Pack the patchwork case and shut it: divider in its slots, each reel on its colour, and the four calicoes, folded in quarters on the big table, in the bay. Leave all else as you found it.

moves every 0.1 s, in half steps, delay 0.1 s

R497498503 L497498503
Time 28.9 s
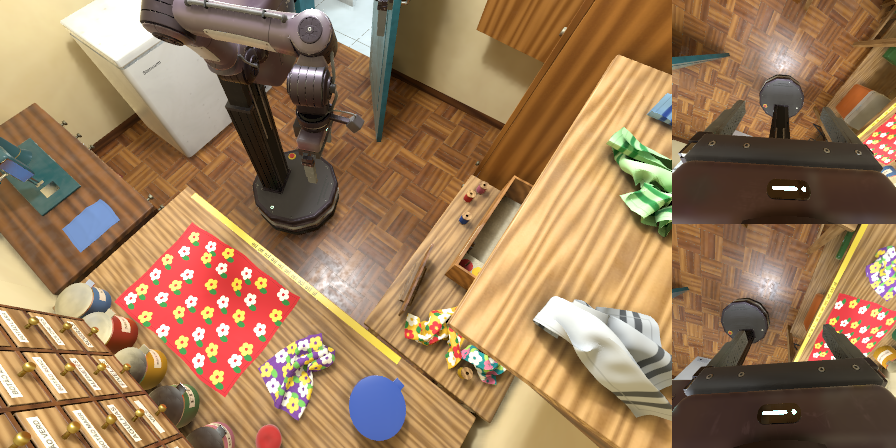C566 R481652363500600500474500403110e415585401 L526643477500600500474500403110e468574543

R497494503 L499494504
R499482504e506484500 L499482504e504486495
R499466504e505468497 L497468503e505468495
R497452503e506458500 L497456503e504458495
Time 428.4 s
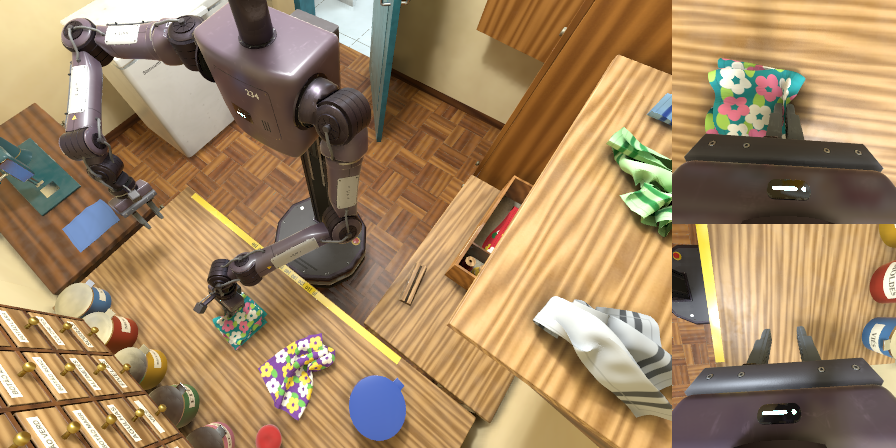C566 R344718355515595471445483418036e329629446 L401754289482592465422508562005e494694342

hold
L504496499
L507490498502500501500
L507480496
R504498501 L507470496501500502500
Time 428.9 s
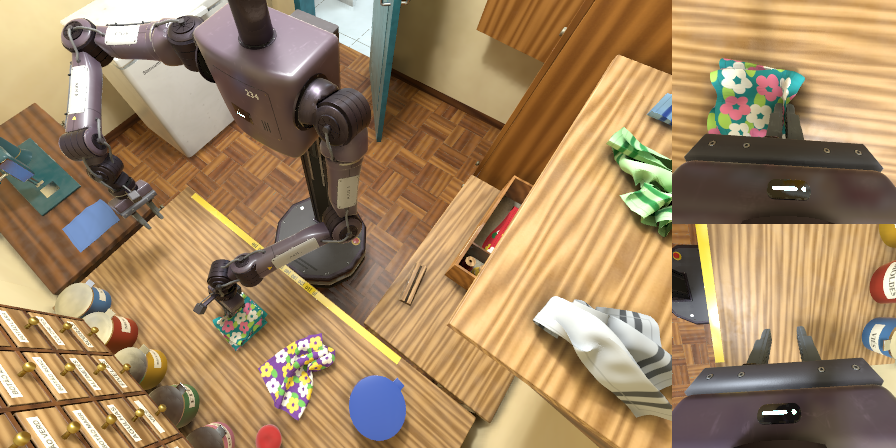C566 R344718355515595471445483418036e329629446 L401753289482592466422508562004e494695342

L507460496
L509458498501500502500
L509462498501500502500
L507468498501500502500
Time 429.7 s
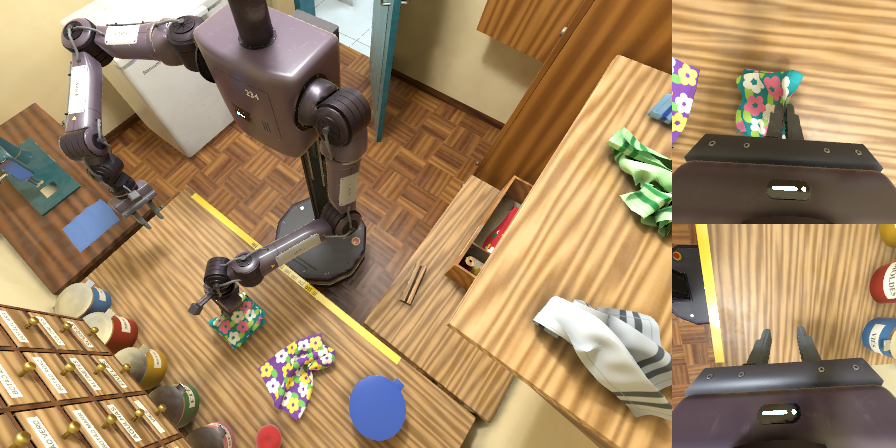C566 R344718355515595471445483418036e329629446 L403740287480592467422505562004e493696347

hold
hold
L505488497
L510476494501500502500
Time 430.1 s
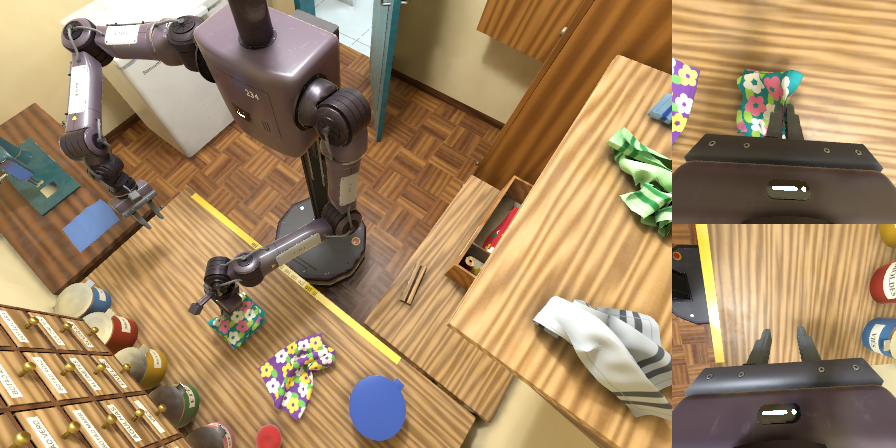C566 R344718355515595471445483418036e329629446 L403740287480592467422505562004e493696347

L515464490501498504500
L520452487499498504500
L521442485500500506500
L521436485500500506500
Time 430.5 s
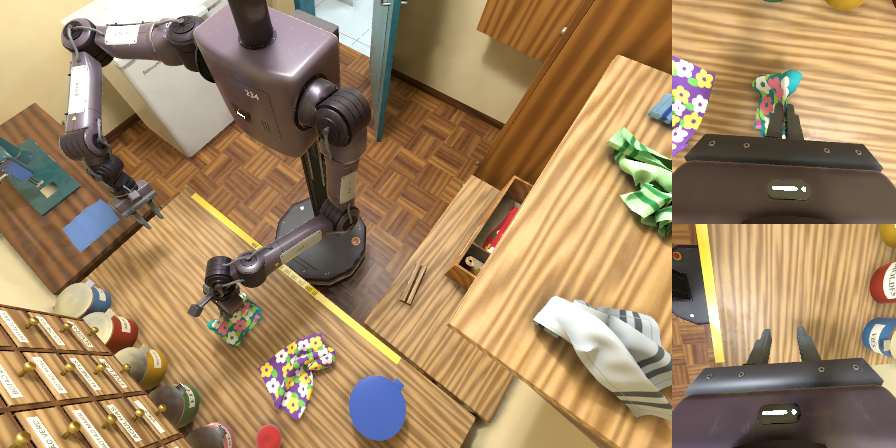C566 R344718355515595471445483418036e329629446 L406731284477592467421503562004e492697350

L522434488498498506500
L519432493496496505500
L513430499494496507500
L507428504489496509500
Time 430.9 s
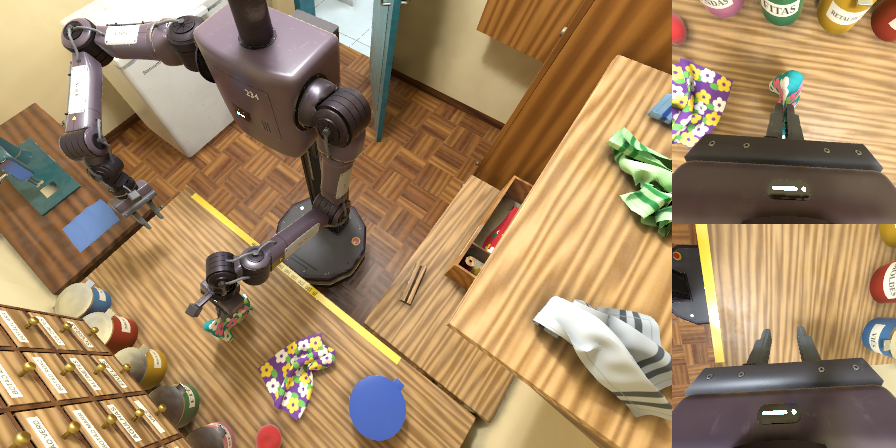C566 R344718355515595471445483418036e329629446 L410716282473590465420500560004e486698356

L504428507487494509500
L504430509487494509500
L504438509490496507500
L504448507492496506500
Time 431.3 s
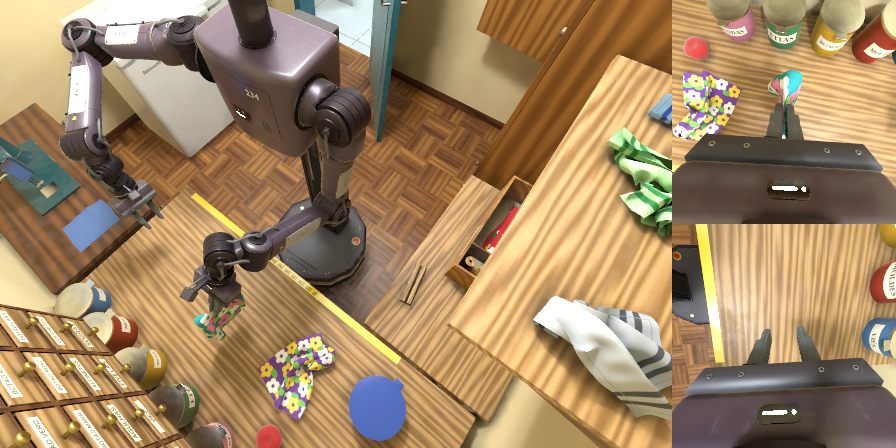C566 R344718355515595471445483418036e329629446 L410701284469584455418500557004e486699357

L502460507494498507500
L503474505495498505500
L503486503
hold
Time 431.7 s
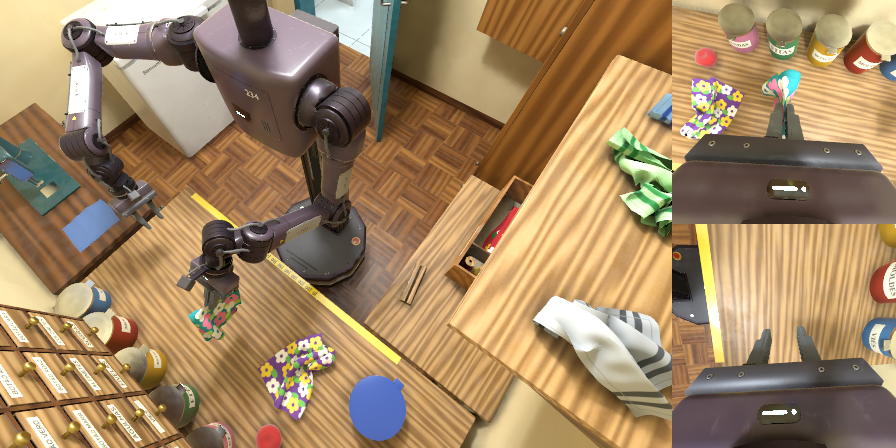C566 R344718355515595471445483418036e329629446 L410693285467581451417500556004e487699356

hold
L502500501
hold
hold
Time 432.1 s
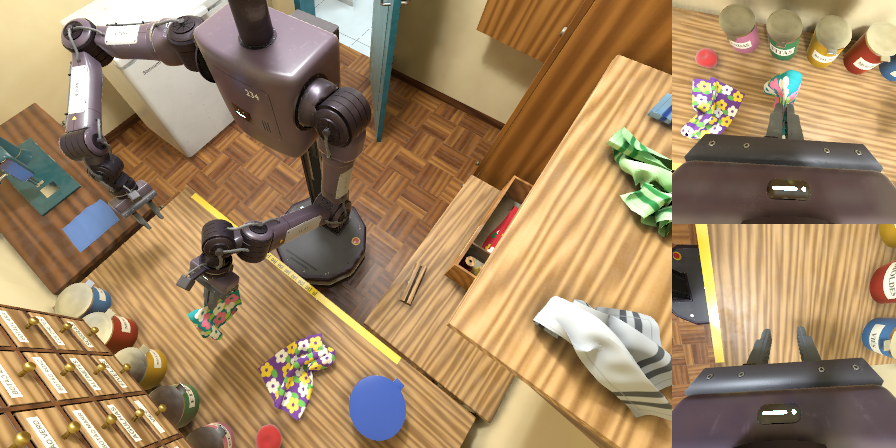C566 R344718355515595471445483418036e329629446 L410693285467581451417500556004e487698356

hold
hold
hold
hold
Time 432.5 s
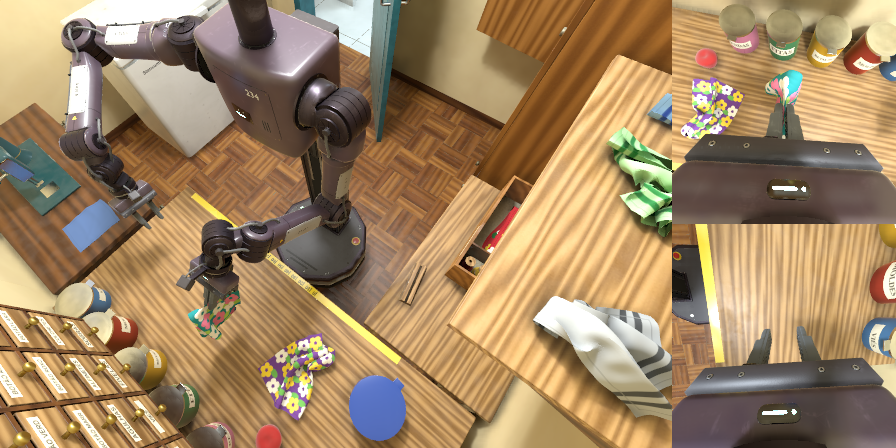C566 R344718355515595471445483418036e329629446 L410693285467581451417500556004e487698356

hold
hold
hold
hold
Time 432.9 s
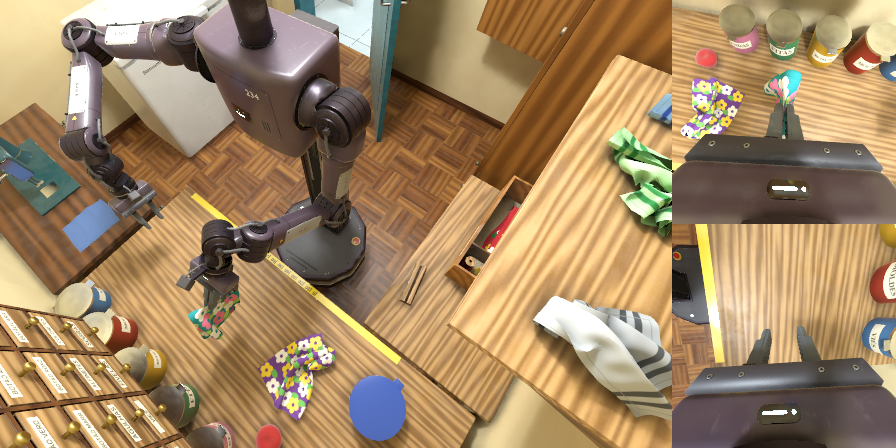C566 R344718355515595471445483418036e329629446 L410693285467581451417500556004e487698356

hold
hold
hold
hold
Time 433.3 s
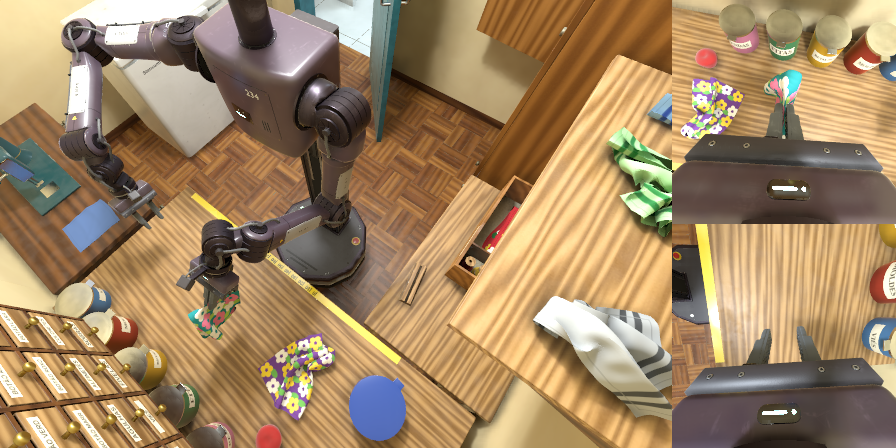C566 R344718355515595471445483418036e329629446 L410693285467581451417500556004e487698356

hold
hold
hold
hold
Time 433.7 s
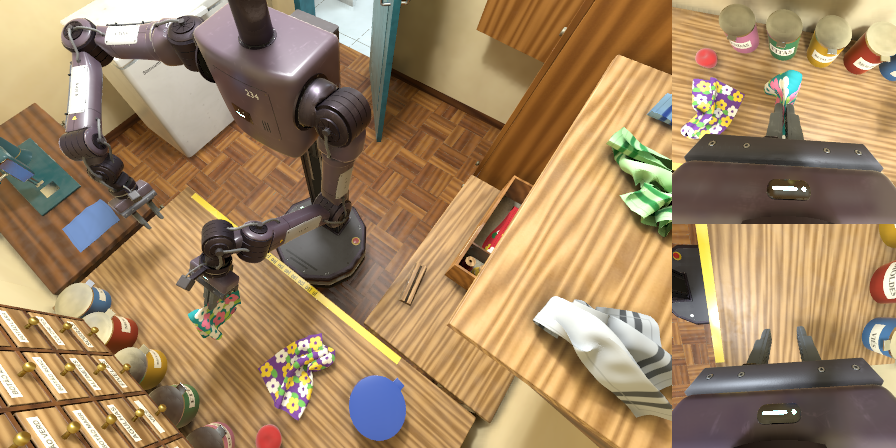C566 R344718355515595471445483418036e329629446 L410693285467581451417500556004e487698356

B500500504
B500501513
B501503524
B501504536
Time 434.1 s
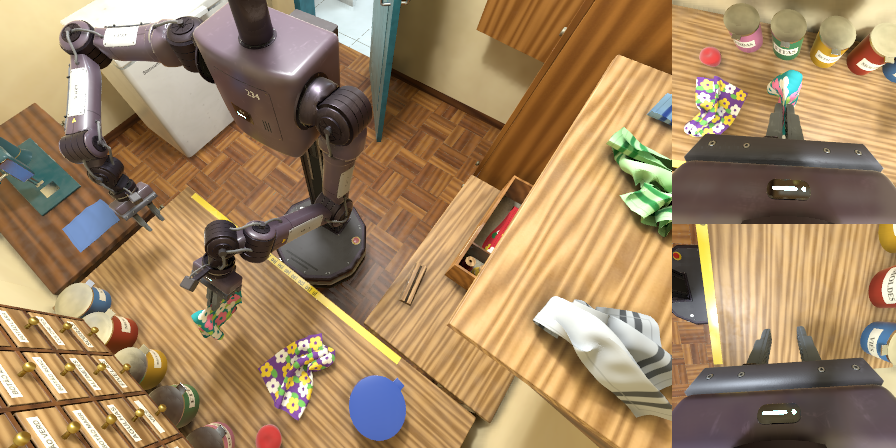C566 R346718352515594471447483417036e328629444 L414693284469581450415500553004e488698356

B501504546
B501505555
B501506562
B501507568
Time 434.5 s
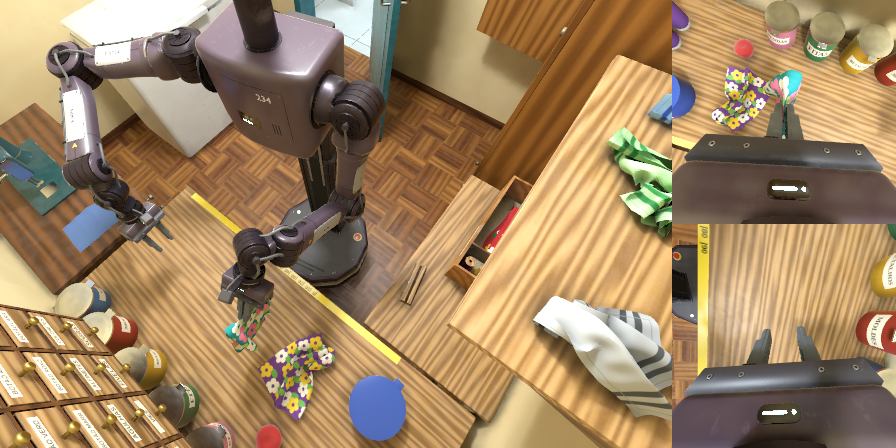C566 R359718334520595474460483410036e327629424 L437693277476581446408500540004e497698360

B502507572
B502507576
B501507576
B501508575
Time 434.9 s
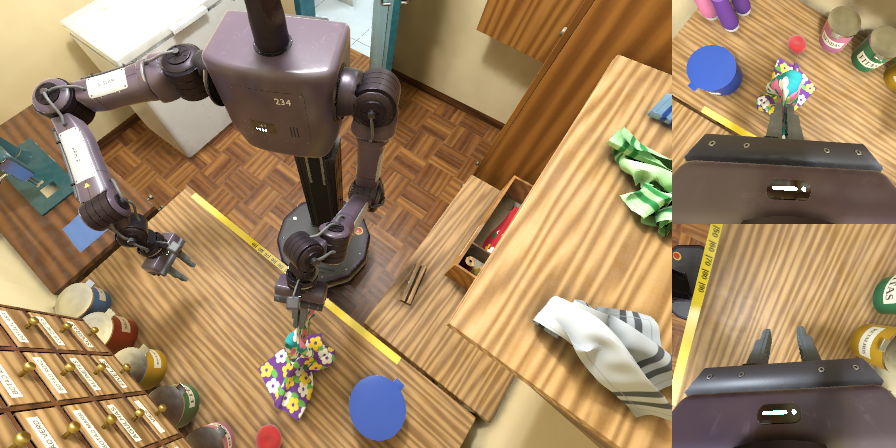C566 R383718311525595479482483403036e332629393 L472693273489581442402500518004e512698367

B501507572
B501506567
B501506560
B502506553
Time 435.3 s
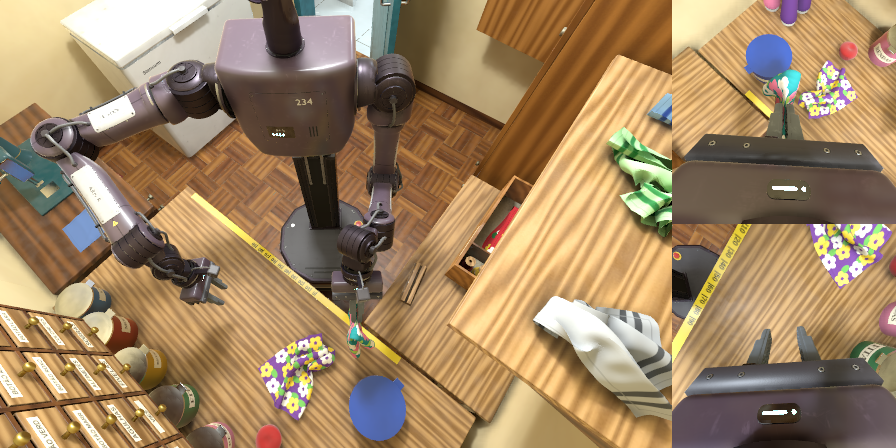C566 R411718295529595485503483401036e343629363 L505693277501581441400500497004e524699378

B501504544
B501503534
B501502523
B500501512
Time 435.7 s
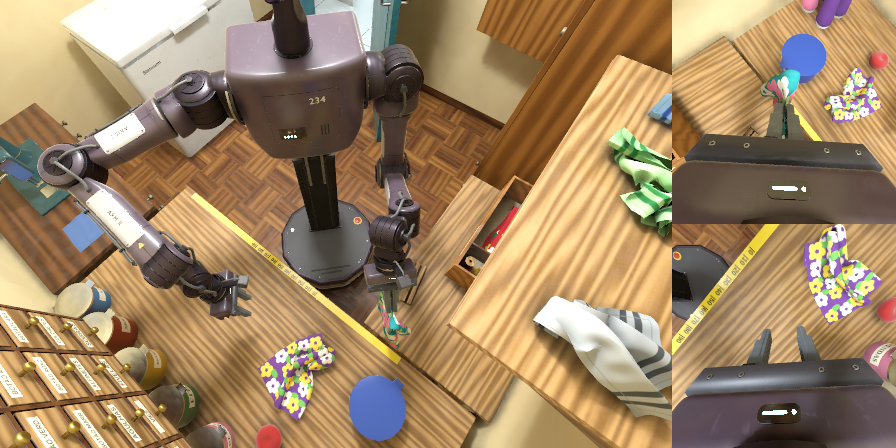C566 R428718289530595489516483403036e354629346 L524693282509581442401500484004e531698386

B500500507
B501501512
B503502523
B505503535
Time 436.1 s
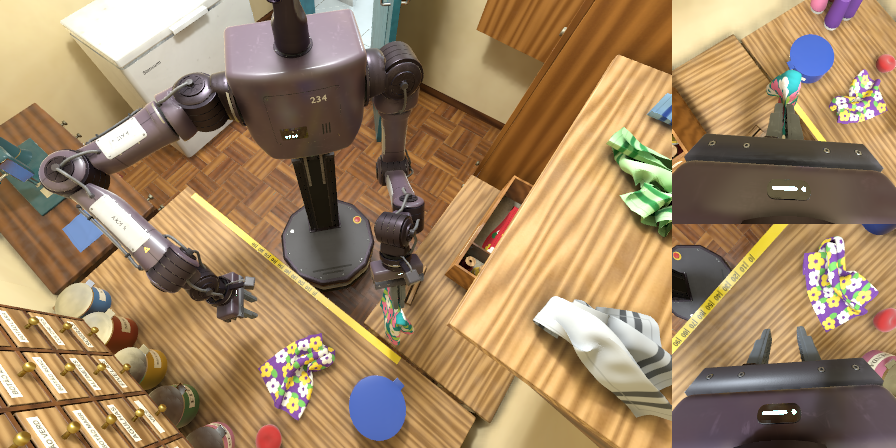C566 R431718288531594489518483403036e356629341 L527693284511581442402500481004e532698388

B506504547
B507505556
B508506563
B508507569
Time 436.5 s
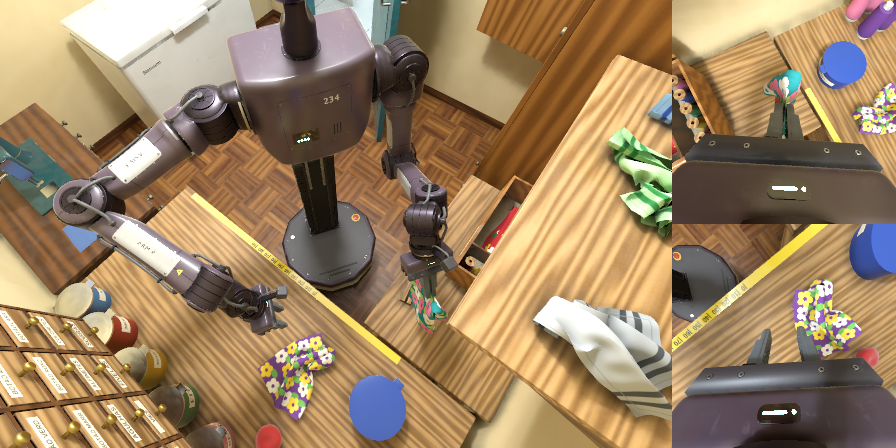C566 R451718281532595494531483407036e370629324 L547693291518581444405500468004e537698395

B508507573
B508507575
B509507575
B509507573
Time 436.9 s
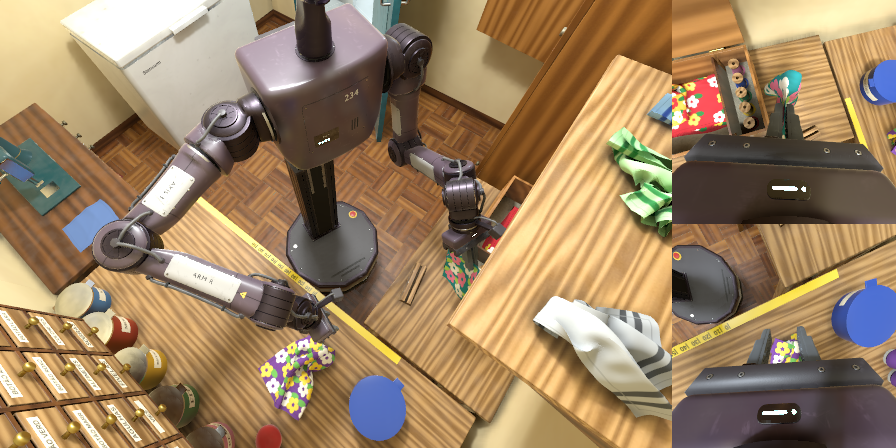C566 R489718278533595502554483417036e395629302 L579693311532581451416500446004e543699408

B508506569
B507505563
B507505556
B506504547
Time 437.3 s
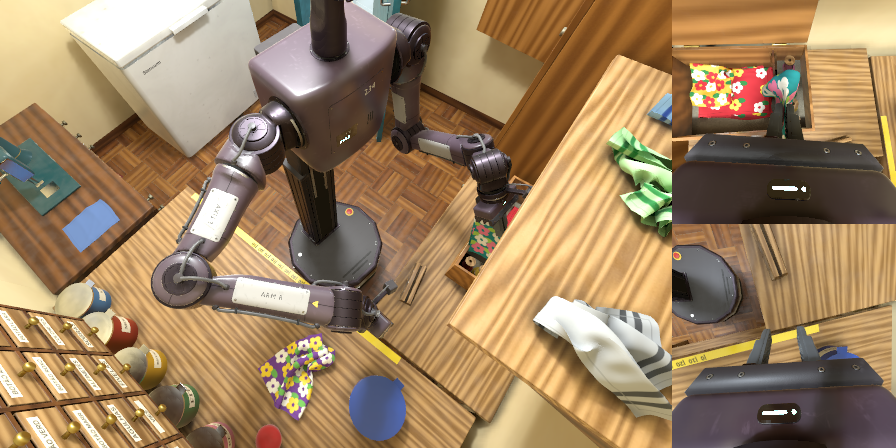C566 R517718281532595508568483429036e425629286 L600693331540581457428500431004e546699421

B504503537
B503502526
B502502514
hold
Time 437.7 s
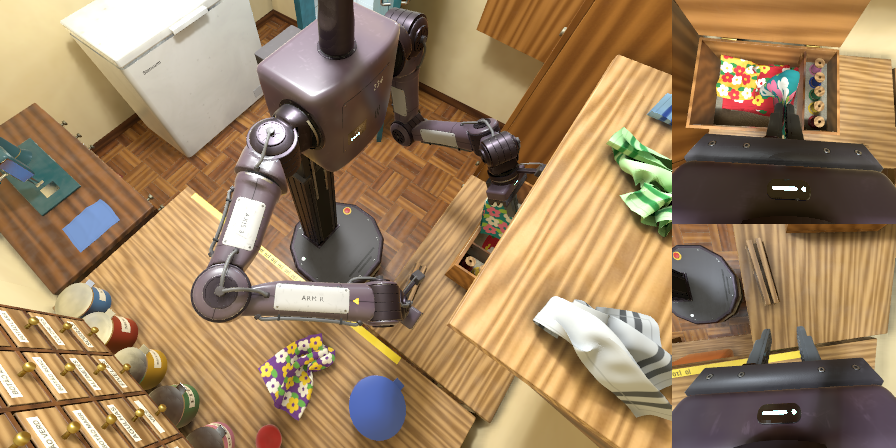C566 R535718287530595512577483438036e442629280 L611693346545581463437500422004e547699428

hold
hold
hold
hold
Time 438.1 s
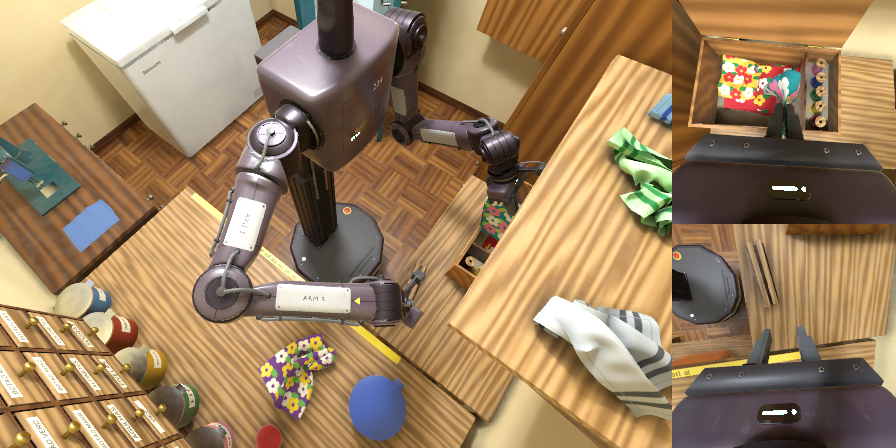C566 R535718287531595512577483438036e443629280 L611693346546581463437500422004e547698429

hold
hold
hold
hold
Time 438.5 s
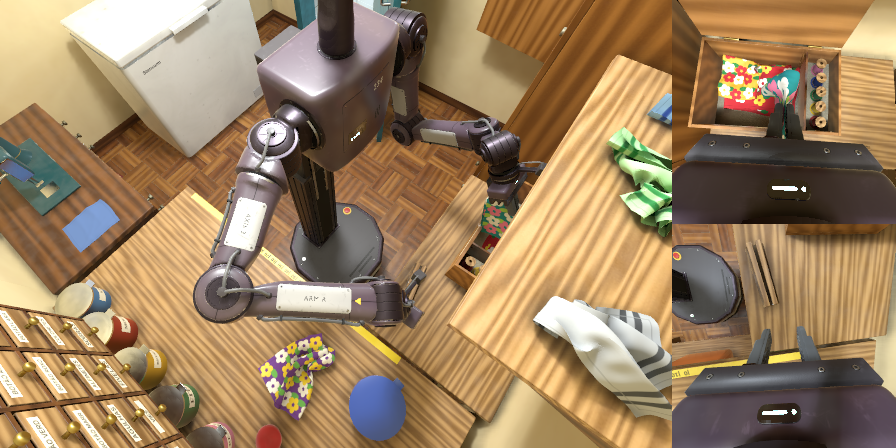C566 R536718287530595512577483438036e443629279 L611693346546581463437500422004e547698429

hold
hold
hold
hold
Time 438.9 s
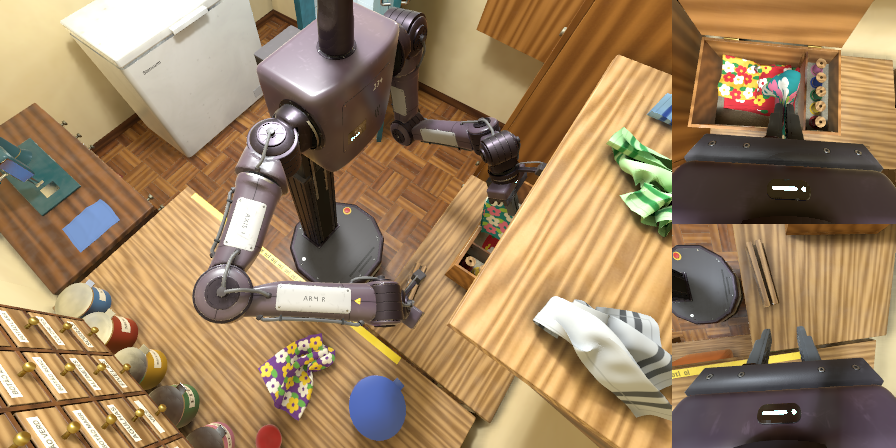C566 R535718287530595512577483438036e443629279 L611693346546581463437500422004e547698429

hold
hold
L507500504
L520502504
L532506503498498499500
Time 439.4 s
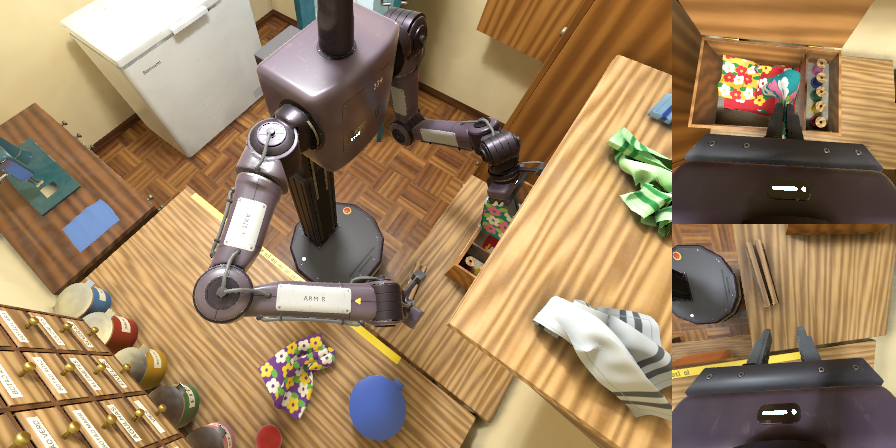C566 R535718287530595512577483438036e443629279 L612693347546581463437500422004e547698429

L541508503
L550510506499496498500
L553510505
L555514505500498500500
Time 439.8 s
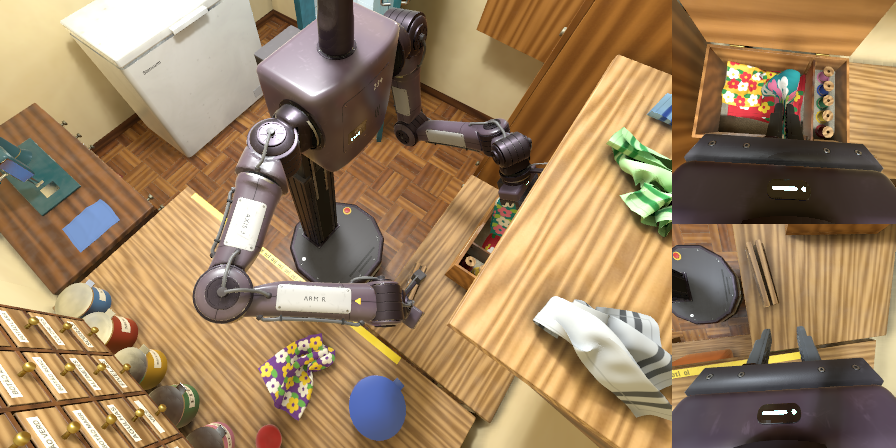C566 R536718287530595512577483438036e443629279 L621695347547580463438500421004e551697428

L553516505503498503500
L548522505506498508500
L546526507509498513500
L548530507511500513500
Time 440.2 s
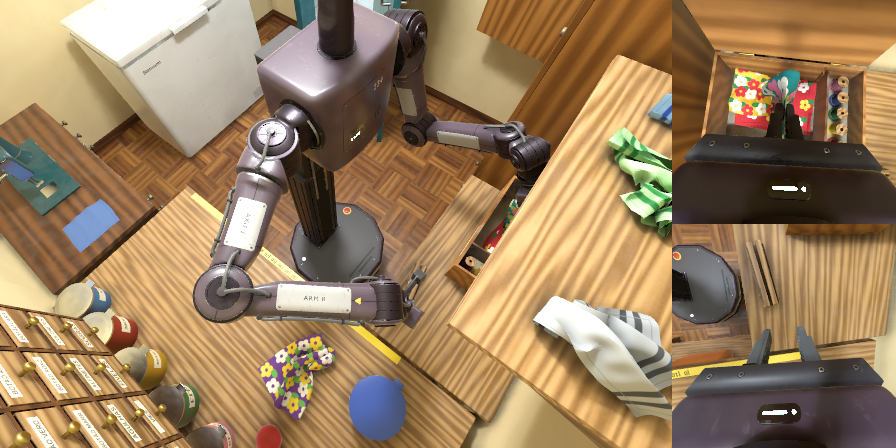C566 R536718287530595512577483438036e443629279 L632699347545583465439500421004e555695424

L548534507511500513500
L542538506512498516500
L534538505512498516500
L521534506512500516500
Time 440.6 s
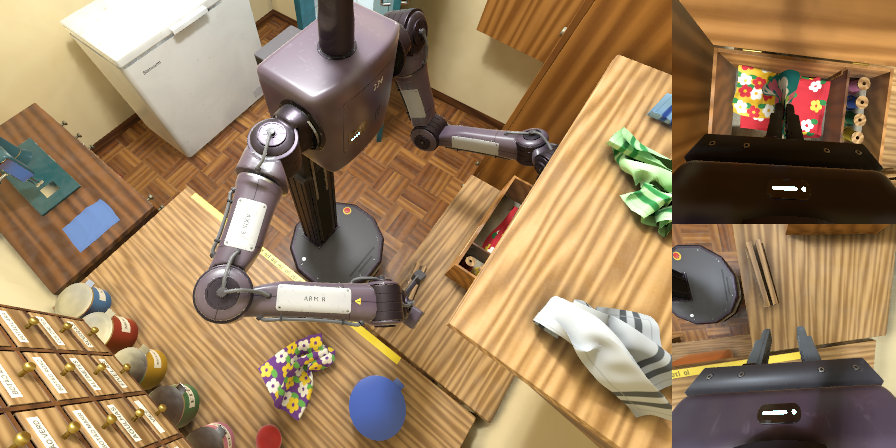C566 R536718287530595512577483438036e443629279 L643707348534590473439499420004e562691417

L509530505512500516500
L504524501511500513500
L503516503506500508500
L501508504503500503500
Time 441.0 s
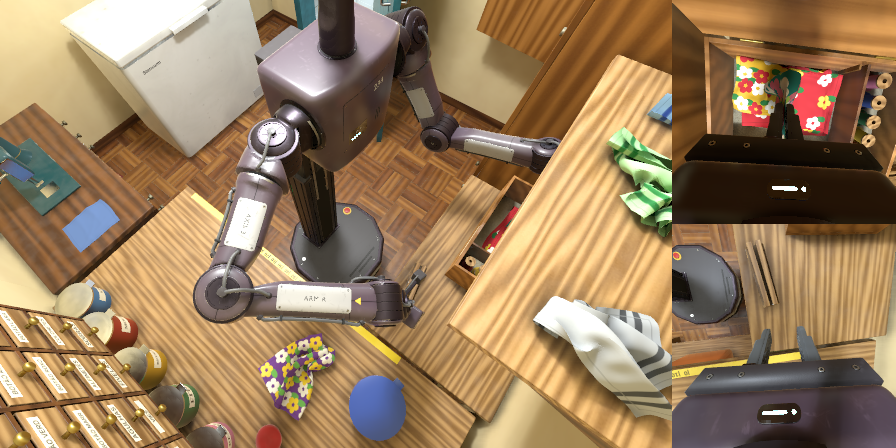C566 R536718287530595512577483438036e443629280 L646715348523596482439500420004e567686412

L499502504
hold
hold
hold
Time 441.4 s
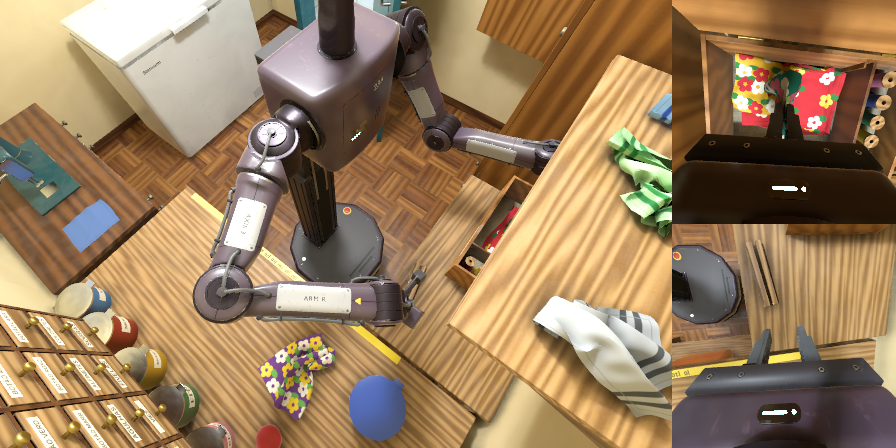C566 R536718287530595512577483438036e443629280 L646716348522596483439500421004e568685412

hold
hold
hold
hold
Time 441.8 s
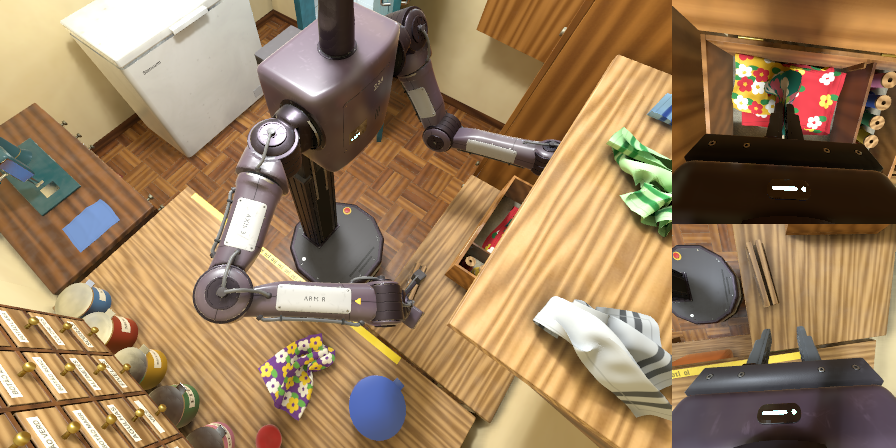C566 R536718287530595512577483438036e443629280 L646716348522596483439500421004e568685412

hold
hold
hold
hold
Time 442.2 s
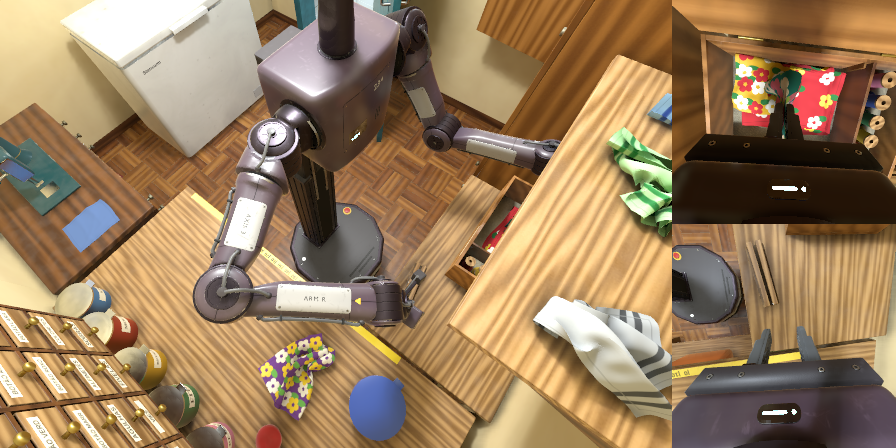C566 R536718287530595512577483438036e443629280 L646716348522596483439500421004e568685412

hold
L499504502
L498508501502498499500
L496514501505498495500
L494516498505498495500
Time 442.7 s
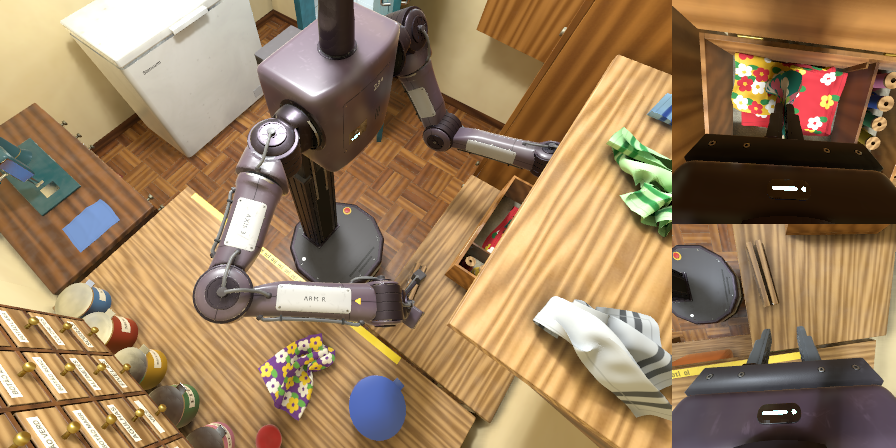C566 R536718287530595512577483438036e443629280 L646717347523596485440502420004e568685413

L491518495505496495500
L490520493508496494500
L485522487508498494500
L483520485506498493500
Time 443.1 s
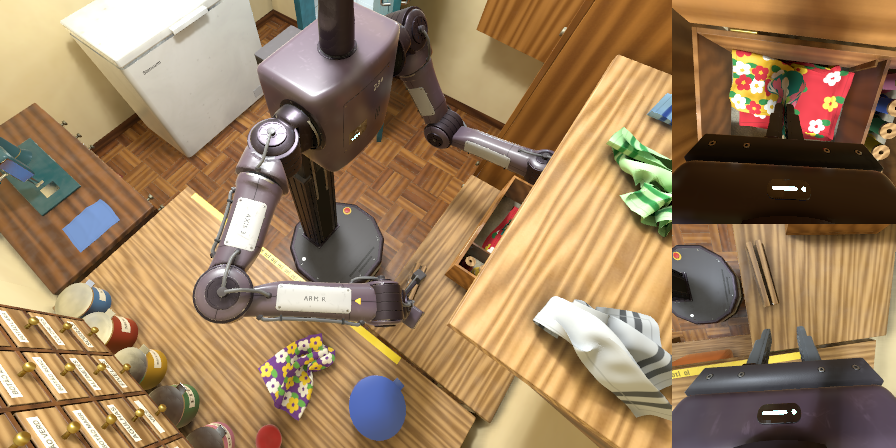C566 R536718287530595512577483438036e443629280 L644722345527596491442509419004e570686415

L484520483506496493500
L484518483508496494500
L484516483508498494500
L484516483505498495500
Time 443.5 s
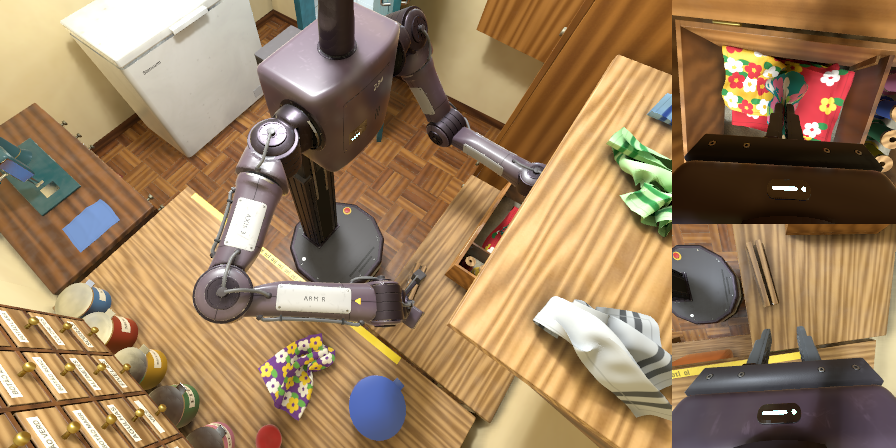C566 R536718287530595512577483438036e443629280 L641727341532595497444516419004e572685416

L483518485503498497500
L484518483
L484518483
L484520483
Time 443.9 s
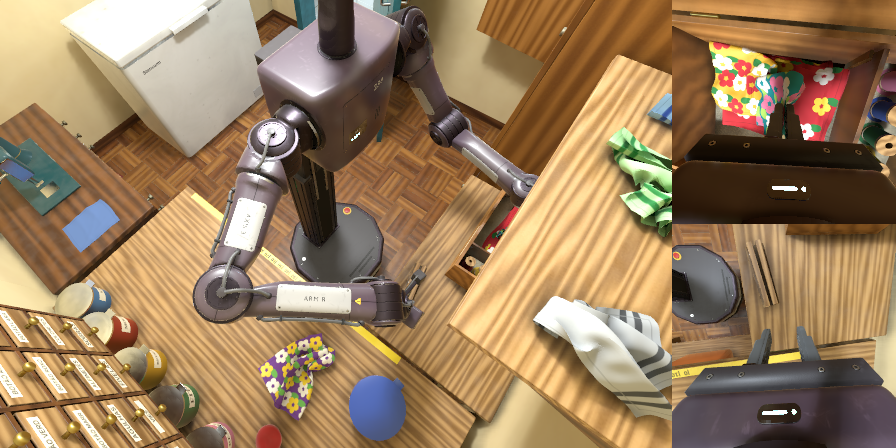C566 R536718287530595512577483438036e443629280 L638731337534594500445519419004e573684415

L484522483
L484522483
L484522483
L484522483495502503500
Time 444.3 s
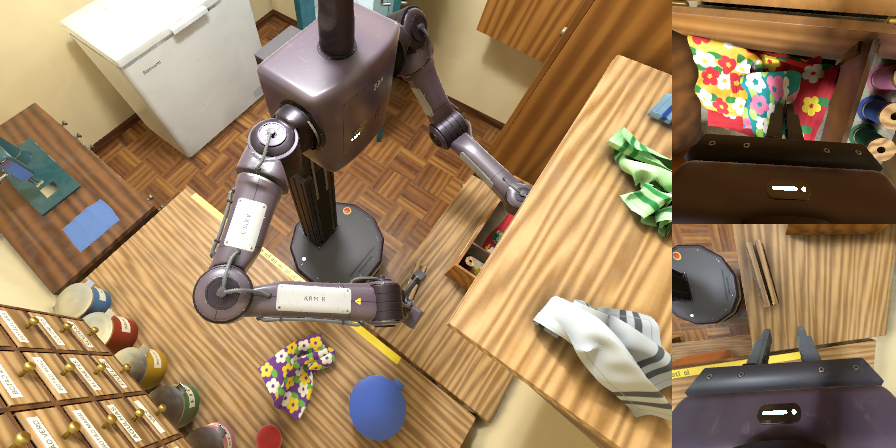C566 R535718287530595512577483438036e443629280 L635736333534594500445519419004e572683412

L485520485492502506500
L487520488489504509500
L486520490487504509500
L488518490490504507500
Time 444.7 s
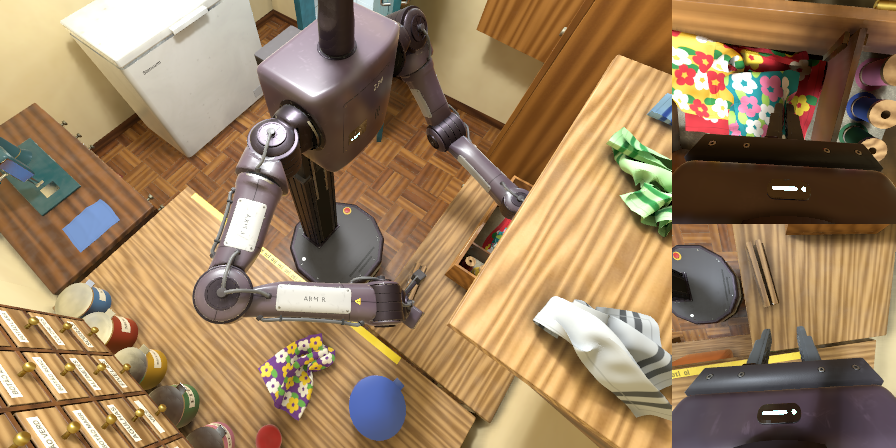C566 R535718287530595512577483438036e443629280 L631741328529595493442511419004e570683411

L491512493492502506500
L495506496495502505500
hold
L499500502
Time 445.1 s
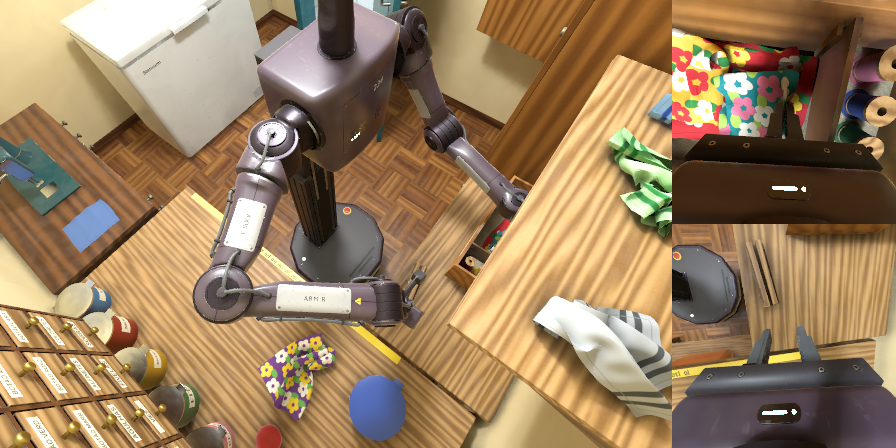C566 R536718287530595512577483438036e443629280 L630744326525596487440505420004e569684410

hold
hold
hold
L499498504498500501509
L499498504495500503510
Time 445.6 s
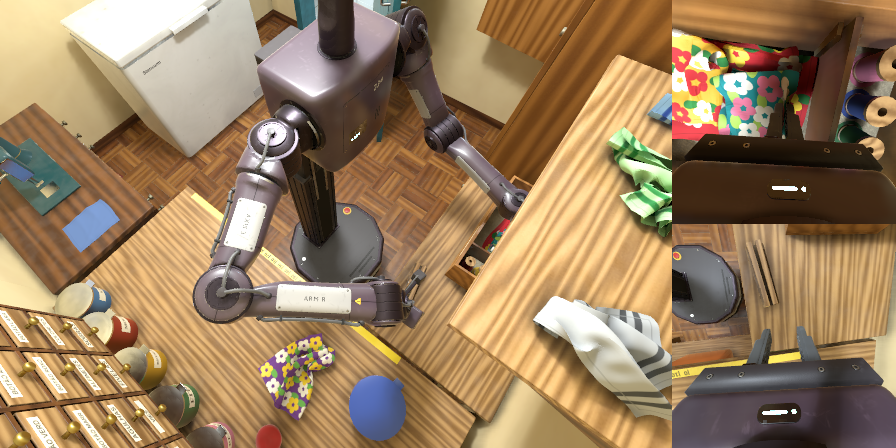C566 R536718287530595512577483438036e443629280 L630744326525596487440505420004e569684410

L498502501495502503506
L496502501493502504515
L496504501492502506500
L498502501490504507510
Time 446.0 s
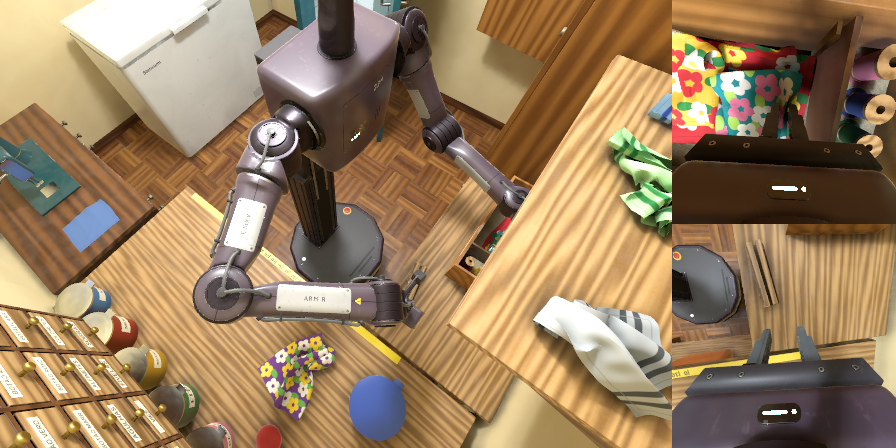C566 R536718287530595512577483438036e443629280 L629745326522596482439499420014e568685411

L498500501490504506500
L498498501493502504500
L498494501495502505500
L497488503
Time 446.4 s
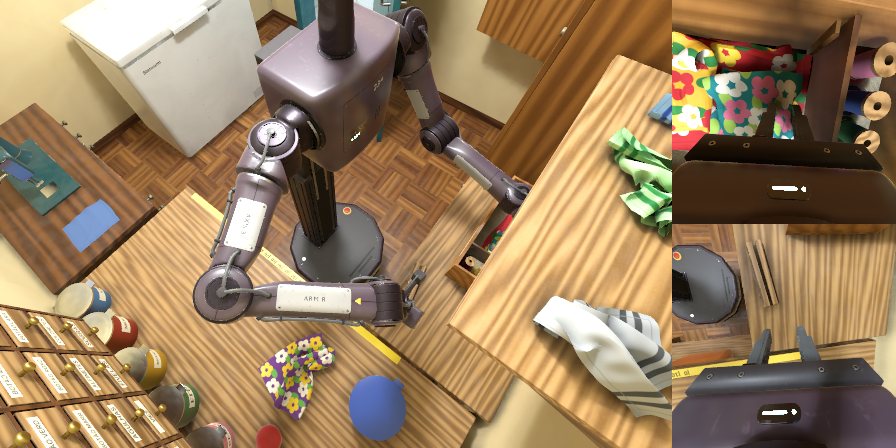C566 R536718287530595512577483438036e443629280 L629745325517596476438491422023e566686411

L497478503498500501500
L499468504498500499500
L498464506
L498462508499500498500
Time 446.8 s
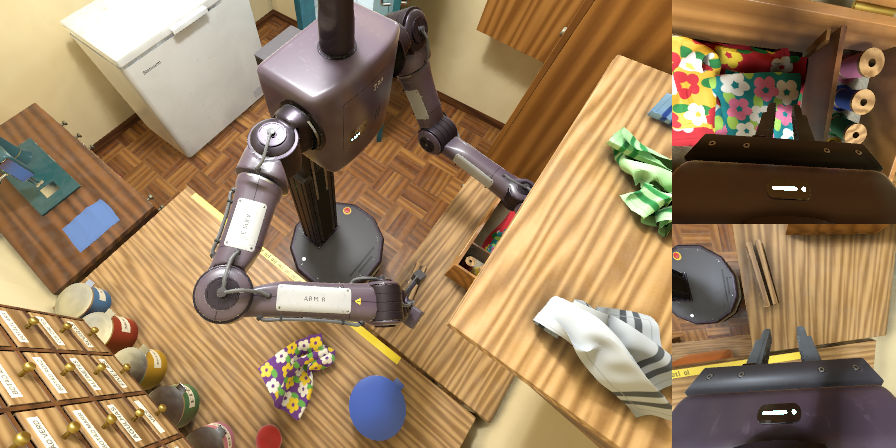C566 R536718287530595512577483438036e443629280 L629740326516595474437490423023e565687411

L498460514
L498460522501498496500
L498456531502498492500
L498454537502498492500
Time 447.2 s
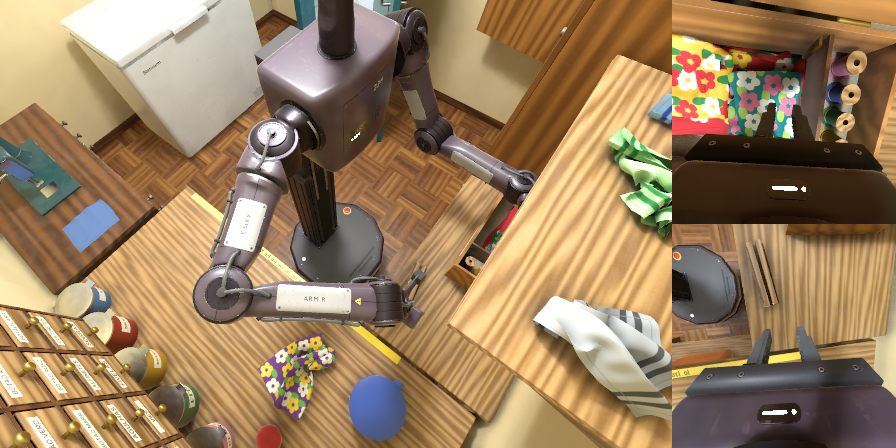C566 R535718287530595512577483438036e443629280 L628733328518595474438491422023e563688412

L498458537502498494500
L498464529502498494500
L498474520
L498484516501500498500
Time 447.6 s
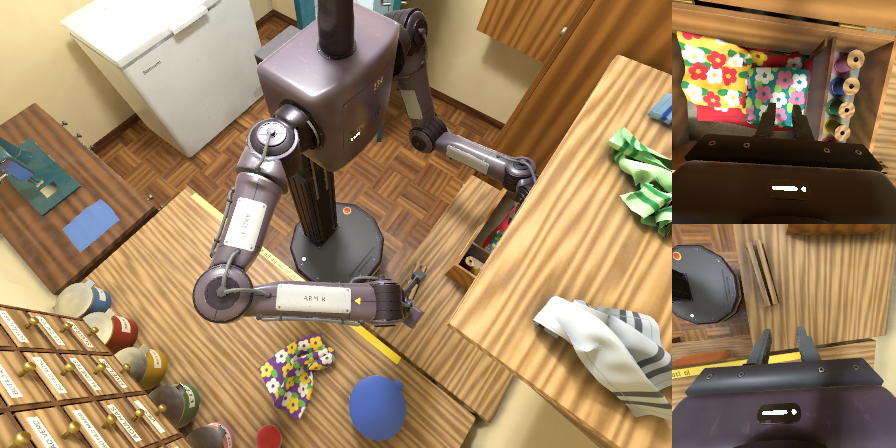C566 R535718287530595512577483438036e443629280 L628723335525594476439496421023e560691415

L498490508
hold
L501498504
hold
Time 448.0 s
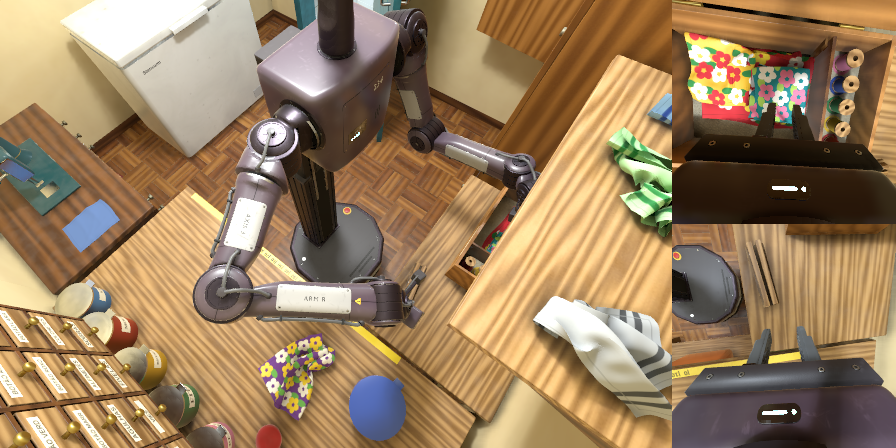C566 R536718287530595512577483438036e443629279 L628721337525594476438496421023e559692416

L497498503
L486494506501500498500
L471490513499502496500
L453486520500502494500
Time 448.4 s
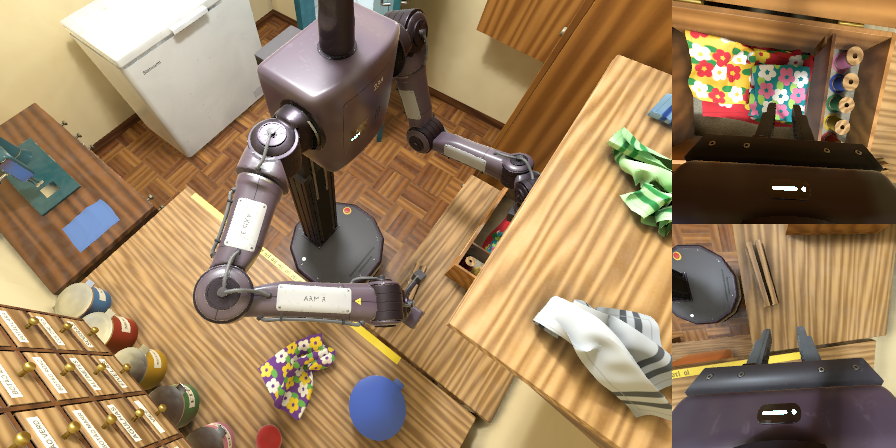C566 R536718287530595512577483438036e443629279 L626720337526594476438497421023e558692416

L439482526500502494505
L428480534498504493500
L423482538498504493511
L431488539498502493500
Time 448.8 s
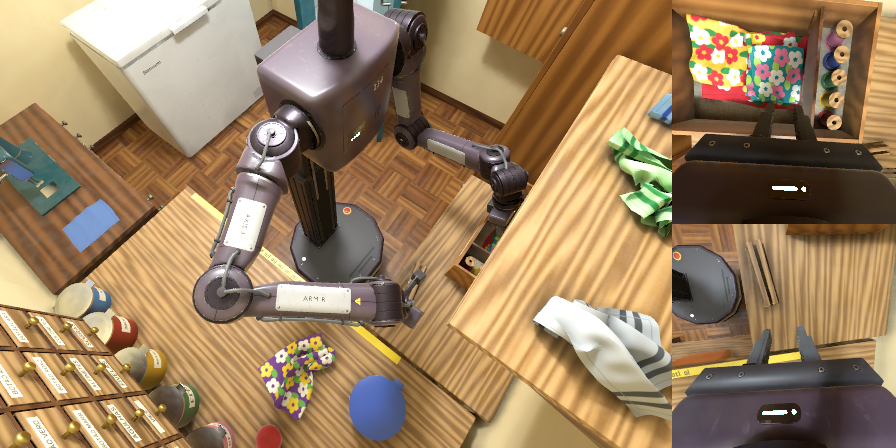C566 R535718287530595512577483438036e443629280 L611717343530592475436500423033e549697424

L445492534495500495500e473510542
L459496526497500497500
L472498517
L487500511500500500500
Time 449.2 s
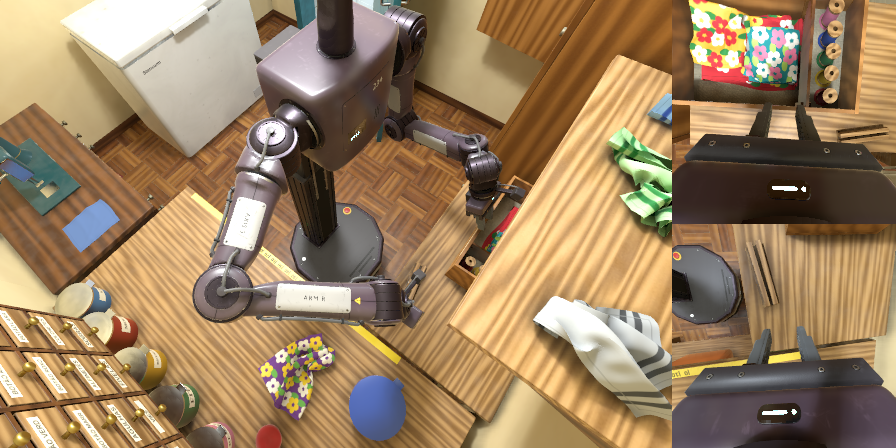C566 R535718287530595512577483438036e443629279 L600715349534590472436500423034e542700434

L496498505500500500503
hold
hold
hold
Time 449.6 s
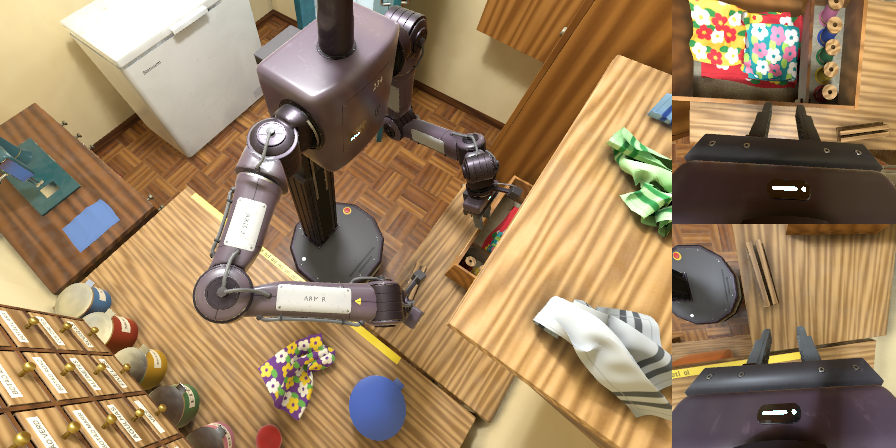C566 R536718287530595512577483438036e443629279 L599715350534590472436501423034e541700436

hold
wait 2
B500500496
B499499486
B497498472
